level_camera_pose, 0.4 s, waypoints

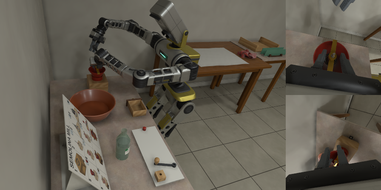R -289 612 1374, -33 85 -40, 55 52 65, 22. L -233 669 1250, -24 72 65, 94 0 34, 40. Base. Camera 856, 7 57 82, 99 -12 0
R428653594467585460555552565022 L442667563476572565594500534040 B500500500

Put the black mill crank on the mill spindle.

L456652542476572566594500534040
